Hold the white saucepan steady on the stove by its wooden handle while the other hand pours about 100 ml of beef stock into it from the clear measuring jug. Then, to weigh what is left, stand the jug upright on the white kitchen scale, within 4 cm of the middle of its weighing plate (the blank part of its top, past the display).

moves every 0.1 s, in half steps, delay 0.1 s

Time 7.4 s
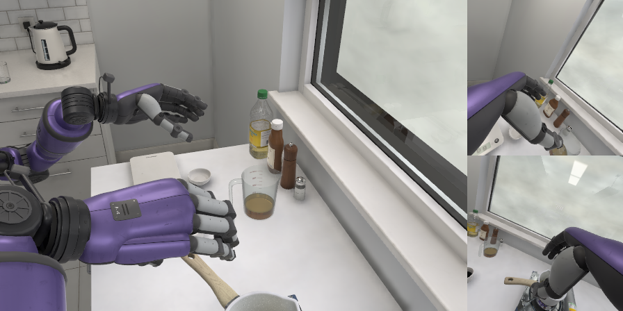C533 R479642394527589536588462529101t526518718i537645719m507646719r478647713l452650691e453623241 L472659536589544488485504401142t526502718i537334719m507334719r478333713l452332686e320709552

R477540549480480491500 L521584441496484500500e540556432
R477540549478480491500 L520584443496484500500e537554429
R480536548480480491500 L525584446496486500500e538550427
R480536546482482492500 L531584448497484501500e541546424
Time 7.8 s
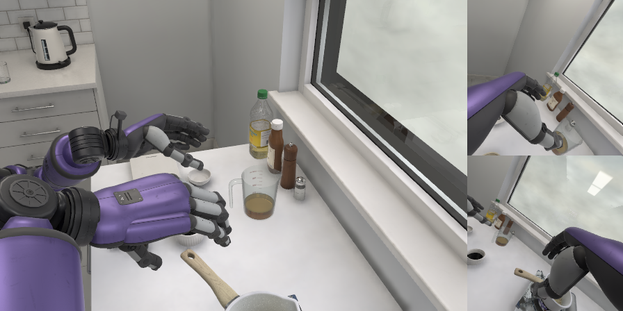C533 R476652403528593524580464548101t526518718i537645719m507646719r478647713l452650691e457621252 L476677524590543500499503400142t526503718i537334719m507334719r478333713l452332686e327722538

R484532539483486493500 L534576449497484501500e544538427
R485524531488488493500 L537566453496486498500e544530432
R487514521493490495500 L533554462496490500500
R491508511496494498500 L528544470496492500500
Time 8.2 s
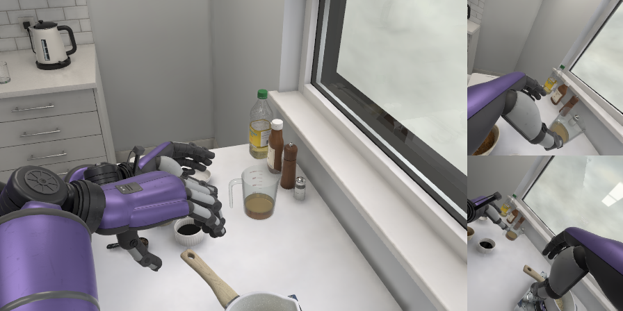C533 R473659411531594514572467561101t526518718i537645719m507646719r478647713l452650691e459619263 L484693515590542511512502401142t526503718i537334719m507334719r478333713l452332686e334730522

R495502507500496500500 L519530480497496501500
R495500502 L512520488497498501500
L504508495
L502502496
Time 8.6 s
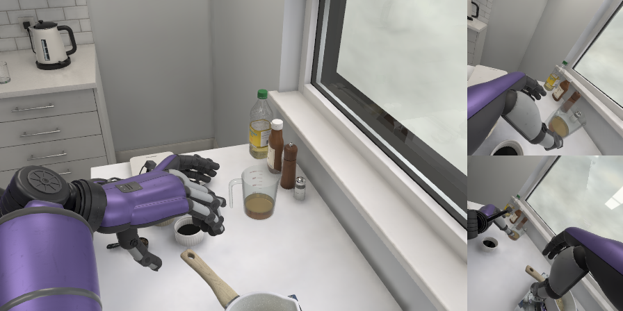C533 R472660412531594514571467563101t526518718i537645719m507646719r478647713l452650691e459619264 L488699511590542515516500401142t526503718i537334719m507334719r478333713l452332686e338734514

R497498501500500500500 L498498499
R497498501
hold
hold
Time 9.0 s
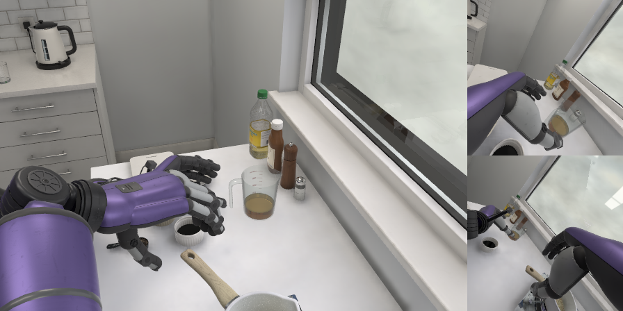C533 R472660412531594514571467563101t526518718i537645719m507646719r478647713l452650691e459620264 L488699511590542514516500401142t526503718i537334719m507334719r478333713l452332686e338734514

hold
R494496499 L496496498
L496494498
hold
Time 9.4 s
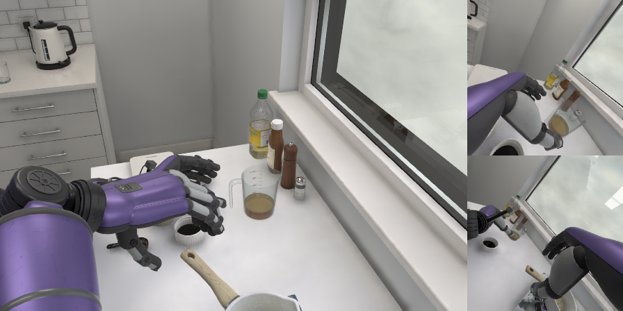C533 R472659412531594514571467563101t526518718i537645719m507646719r478647713l452650691e459619264 L488699511590542514515500401142t526503718i537334719m507334719r478333713l452332686e338734514

hold
hold
hold
L496500498e504492500
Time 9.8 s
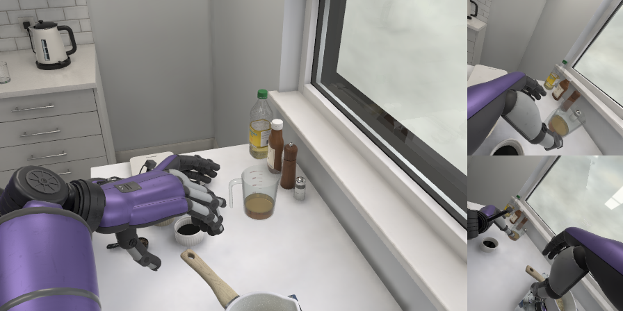C533 R472659412531594514571467563101t526518718i537645719m507646719r478647713l452650691e459619264 L488699511590542514515500401142t526503718i537334719m507334719r478333713l452332686e339734514

Re499502497 Le500486500
R496500498e500498496 Le497480497
R496500498e500498496 Le493476495
Re499498497 Le490470493
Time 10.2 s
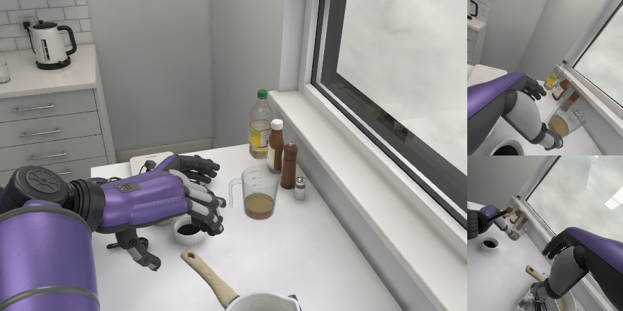C533 R472659412531594514571467563101t526518718i537645719m507646719r478647713l452650691e459617264 L488699511590542514516500401142t526503718i537334719m507334719r478333713l452332686e337732514

Re499496497 Le488468493
Re497496497 L497500501e490466493
Re497496497 Le492466492
Re497496497 Le494468493
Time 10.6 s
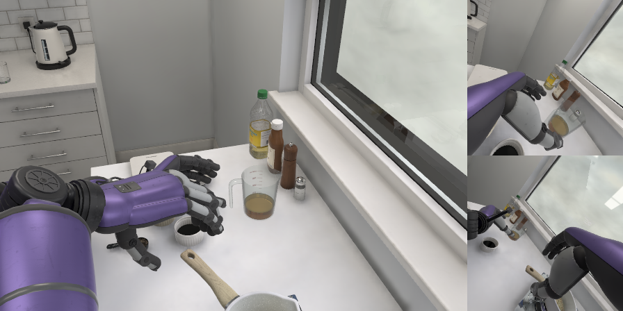C533 R472659412531594514571467563101t526518718i537645719m507646719r478647713l452650691e459614263 L488699511590542514515500401142t526503718i537334719m507334719r478333713l452332686e333725514

R496498498e499498497 Le499472493
R496496500e499500497 L496496498e503478493
Le508486492
hold
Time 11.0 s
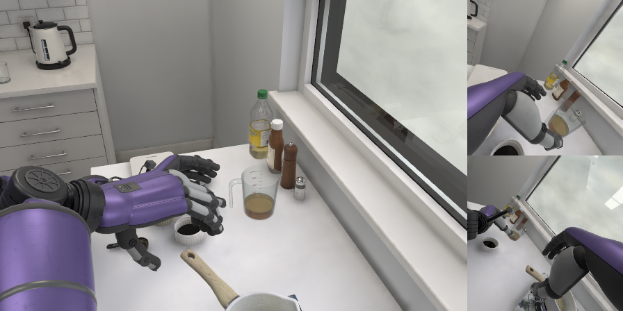C533 R472659412531594514571467563101t526518718i537645719m507646719r478647713l452650691e458611262 L488699511590542514516500401142t526503718i537334719m507334719r478333713l452332686e329720514

L498498499
hold
R498496499
hold
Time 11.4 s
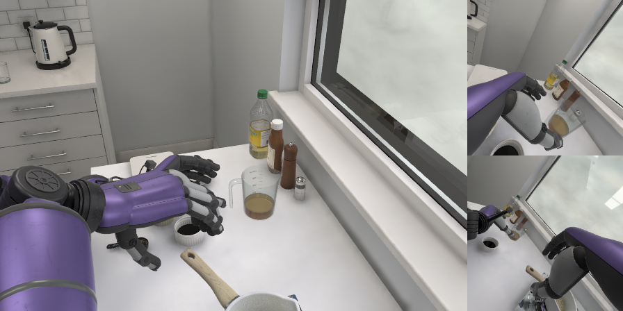C533 R472659412531594514571467563101t526518718i537645719m507646719r478647713l452650691e458611262 L488699511590542514515500401142t526503718i537334719m507334719r478333713l452332686e329720513

L498498499
L506502501
L518508503
L534518508500498500500
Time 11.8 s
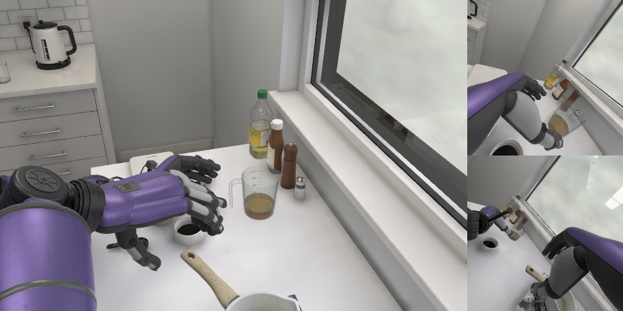C533 R472659412531594514571467563101t526518718i537645719m507646719r478647713l452650691e458611262 L489699511590542514515500401142t526503718i537334719m507334719r478333713l452332686e329720513

L550526510e541490485
L564532512e551484482
L570532514e557482479
L571528513500500500500e560482477
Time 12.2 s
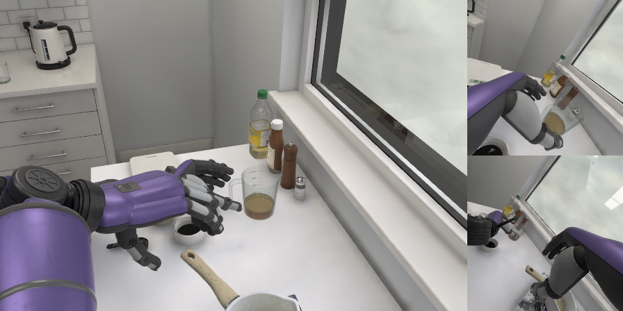C533 R472659412531594514571467563101t526518718i537645719m507646719r478647713l452650691e458611262 L502706514589542515517500401142t526503718i537334719m507334719r478333713l452332686e335718511

L567520511t500496500i500504500m500504500r500504500l500506503e561480478
L561512511i500505500m500505500r500505500e559478479
L553506509500500500500t500496500i500505500m500505500r500505500e554478480
L540502508t500496500i500505500m500505500r500505500e547480481
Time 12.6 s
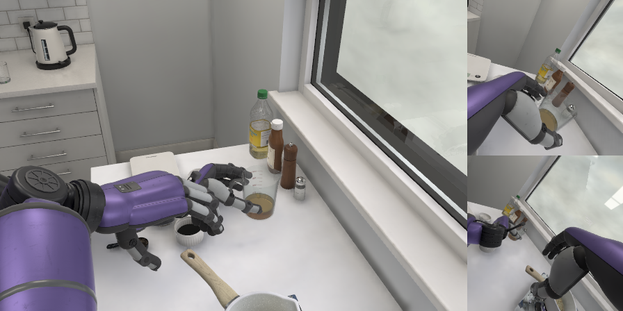C533 R472659412531594514571467563101t526518718i537645719m507646719r478647713l452650691e458611262 L516711516589542515517500401134t526499718i537338719m507338719r478337713l452337689e345715507

L530498506t500496500e541482485
L518498503i500502500m500501500
L509496499t500491500i500505500m500503500
L503496499t500499500i500501500m500501500
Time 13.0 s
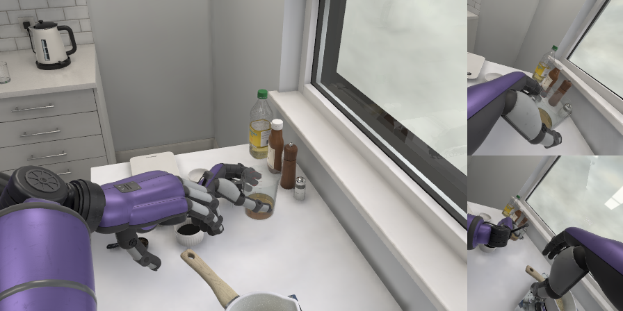C533 R472659412531594514571467563101t526518718i537645719m507646719r478647713l452650691e458611262 L523712518589542515517500401126t526495718i537342719m507342719r478341713l452338689e351712505

Lt500501500i500499500m499500500
Lm500499500
Lt500497500i500505500m500504500r500504500l500510502
Li500505500m500505500r500505500l500511502
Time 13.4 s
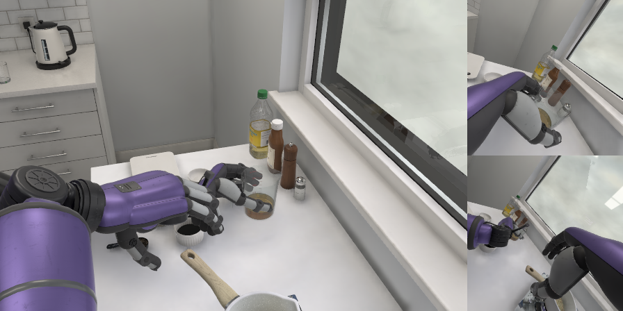C533 R472659412531594514571467563101t526518718i537645719m507646719r478647713l452650691e458611262 L523711518589542515517500401125t526493718i537342719m507342719r478341713l452338689e351712505

Li500505500m500505500r500505500l500509501
Lt500496500i500505500m500505500r500505500l500506500
Li500505500m500505500r500505500l500505500
Lt500496500i500505500m500505500r500505500l500505500
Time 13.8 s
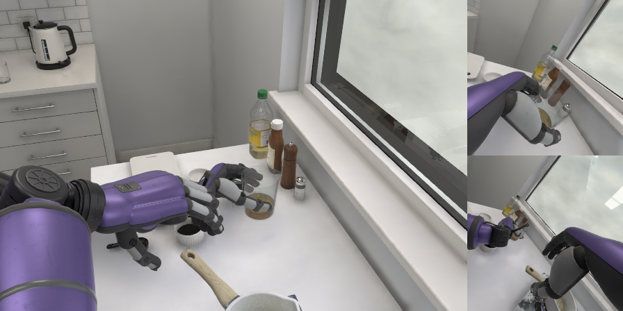C533 R472659412531594514571467563101t526518718i537645719m507646719r478647713l452650691e458611262 L523711518589542515517500401112t526488718i536350719m507349719r478348713l452352691e351712505

Lt500496500i501500500m500499500r500505500l500505500
Lt500496500i500499500m500499500r500505500l500505500
Lt500496500r500505500l500505500
Lt500495500i500504500m500503500l500495500
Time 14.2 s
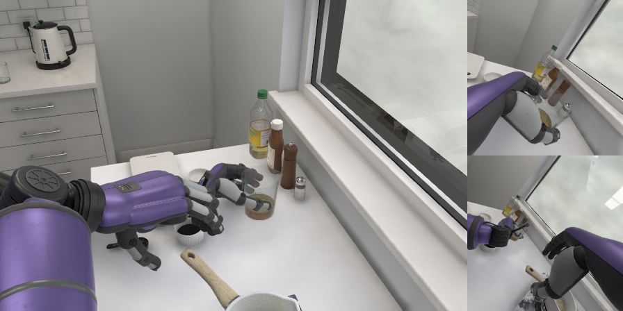C533 R472659412531594514571467563101t526518718i537645719m507646719r478647713l452650691e458611262 L523711518589542515517500401108t526485718i537351719m507350719r478354713l452358691e351712505

Lt501484499i500511500m500506499
Lt502472498i500516499m500509499
Lt502469497i499516499m500508499
Lt502468497i499519499m500511499r500505500l500503500
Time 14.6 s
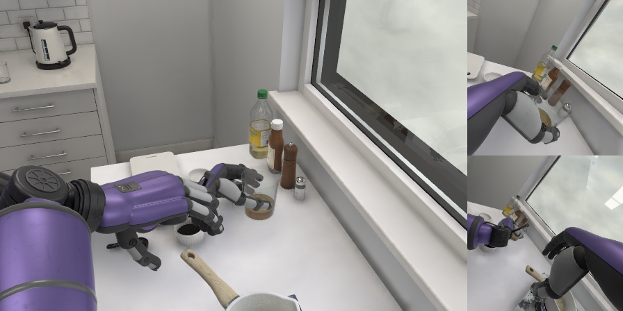C533 R472659412531594514571467563101t526518718i537645719m507646719r478647713l452650691e458611262 L523711518589542515517500401102t526482718i537353719m507352719r478356713l452353691e351712505

Lm500512499
hold
Lr500505500
Rt500504500i500496500m500496500r500496500l500496500
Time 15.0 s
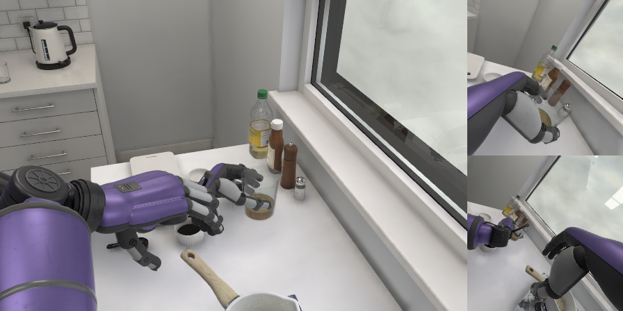C533 R472659412531594514571467563101t526518718i537645719m507646719r478647713l452650691e458611262 L523711518589542515517500401102t527482718i536354719m507353719r478357713l452356691e351712505

R497500501t500512500i500488500m500488500r500488500l500489500 L497492501
R497502501i500488500m500488500r500488500l500489500 L497486501t501467496m501510499
R499506502t500511500i500488500m500488500r500488500l500489500 L499474497500502500500
R502510501t500509500i500488500m500488500r500488500l500489500 L498462495500506500500
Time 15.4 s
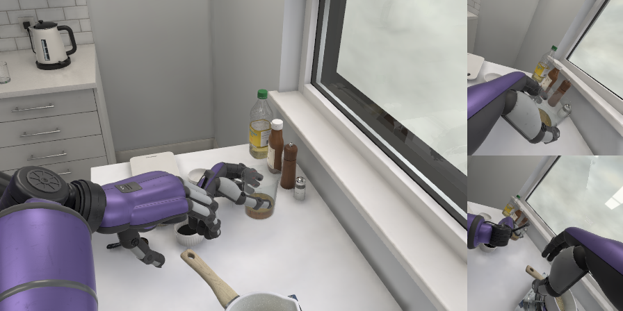C533 R472660412531594514571467563079t527529718i537634719m507634719r478635713l452639691e458611262 L523710518589542515517500401102t527482718i536354719m507353719r478358713l452356691e351712505

R504514502t500509500i500488500m500488500r500488500l500489500 L497448492500510500500e513482516
R503518503t500509500i500489500m500488500r500488500l500489500 L498438490500514500500e511478526
R504518506t500510500i500495500m500495500r500495500l500496500 L501426483500520500500e509476534
R505518504501498498500t500499500i500499500m500499500r500496500l500495500 L504422476500526500500e508474538
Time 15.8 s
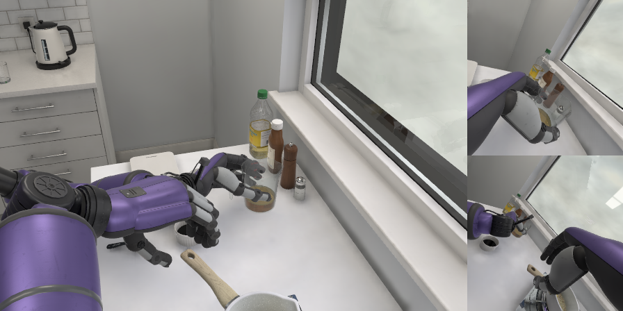C533 R474664413531594514571468563053t527540718i537619720m507619719r478620713l452625691e458613263 L523700516590543508509500400102t527482718i536354719m507353719r478358713l452356691e351710509

R506516502t500502499i500497499m500498499 L507424464502532501500e505470539
R504514502t499502500i500498500m500498500 L507432453501536503500e507468540
R501514503t500503500i500499500m500499500 L510440441501536503500e510466537
R501516503t500505500i500499500m500499500 L514448432503536503500e517464531
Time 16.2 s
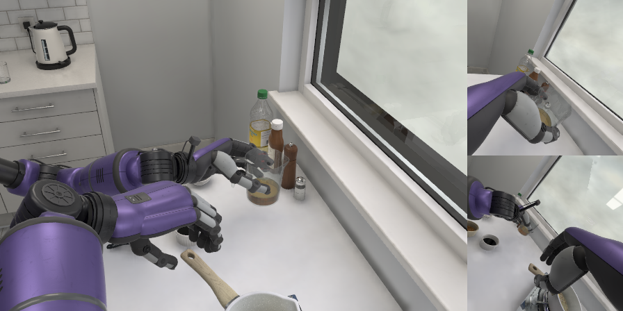C533 R475667414531594514570467564047t526544717i536617719m507617719r478618713l452622691e458615262 L525686506589545487485500401102t527481718i536354719m507353719r478358713l452356691e350705518

R502512501t500503500i501500500 L516456420505538504500t500468496e522464525
R502512501i500499500 L519462410505538504500e527464518
R502510501t500499500i500501500m500501500 L517468407505538504500e533462514
R502510501t499500500m500501500 L518468406505538504500e537458509
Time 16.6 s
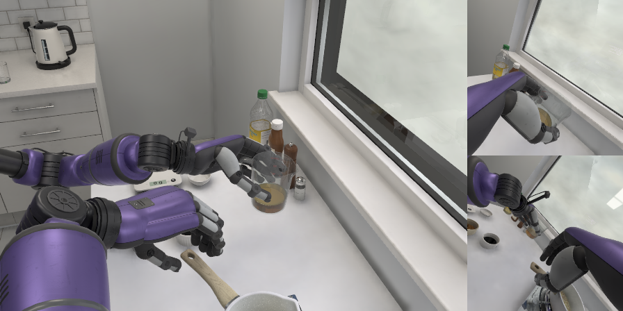C533 R476671414531594514570467564043t527547718i537616719m507617719r478618713l452621691e458618263 L529678486580549465459502409102t526482718i536354720m507353719r478357713l452356691e354697525

R501512503 L518470406504538506500e543456507
R501512503t500501500 L521468405504538506500e549452501
R500514500 L520470406504538506500e554448497
R502510501 L520468406505536504500e556446491
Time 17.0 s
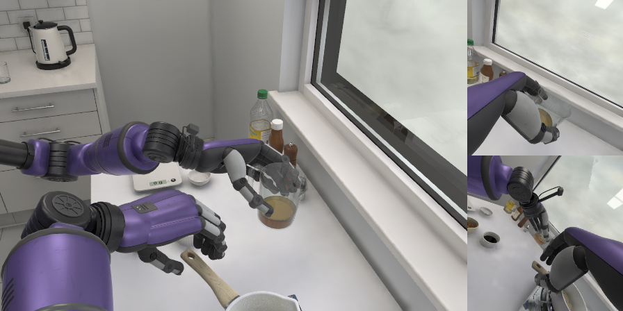C533 R477674415531594514570467563044t526547717i537617719m507618719r478618713l452621691e458619263 L533673465565554446435502424102t526482718i536354720m507353720r478357713l452356691e361688527

R502510501m500499500 L519468408505536504500e557444487
R501512503 L519470410507536505500e561444480
R501510503 L515474419508534506500e559442479
R499508502 L509476428509532504500e556446476
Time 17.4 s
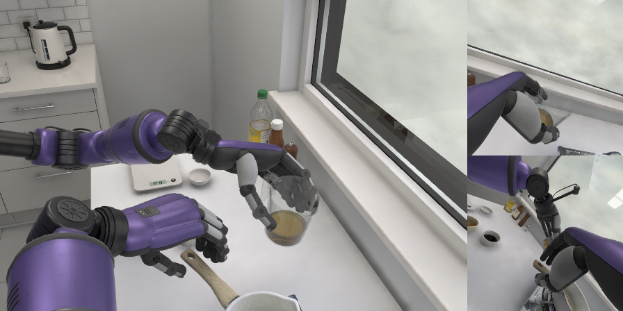C533 R479677415531594514570467563044t526547717i537617719m507617719r478618713l452621691e458621263 L537669444545559433416501445102t526482718i536354720m507353720r478357713l452356691e372676527

L505480437512530503500e550450474
R496500498 L502482444514530502500e549450471
R496500498 L498486454517528501500e545452471
L494490458519528502500e541454470
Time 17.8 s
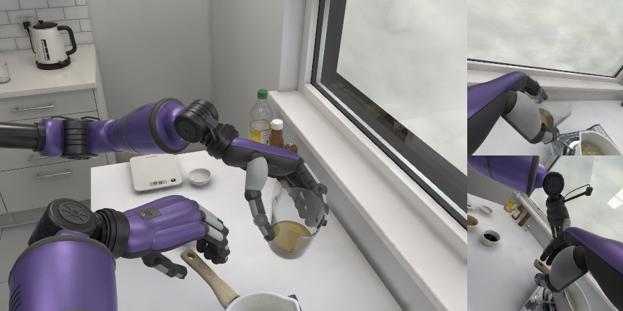C533 R479678415531594515570467563044t526547717i537617719m507617719r478618713l452621691e458622263 L537667430525567430405502468102t526482718i536354720m507353720r478357713l452356691e381665524

L490494463520528500500e540458467
L487494464520528500500e542458463
L487494464522528500500
L489494465522528500500
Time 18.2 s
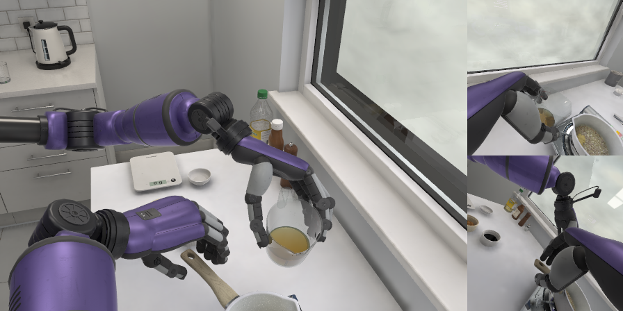C533 R479678415531594515570467563044t526547717i537617719m507617719r478618713l452621691e458622263 L534667423508577437400504492102t526482718i536354720m507353720r478357713l452356691e388655520

L490494463522528500500
L490496463520526500500
R497498501 L491494464520526500500
Rt500503500i500497500m500496500r500496500l500495500 L492498468520524498500
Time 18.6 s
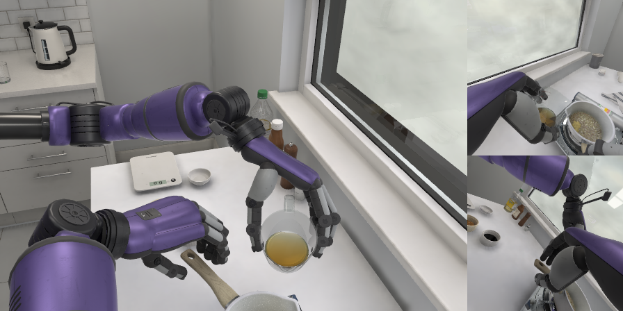C533 R479678415531594515570467563044t526547717i537617719m507617719r478618713l452621691e458622263 L531668416494586449401502515102t526482718i536354720m507353720r478357713l452356691e396646512

Rt500504500i500496500r500495500 L495496470519522495500
Rt500504500i500496500m500496500r500495500l500494500 L498496473518520494500
Rt500504500i500496500m500496500r500495500l500494500 L500496474518520493500
Rt500503500i500496500m500496500r500495500l500494500 L503498477517518492500
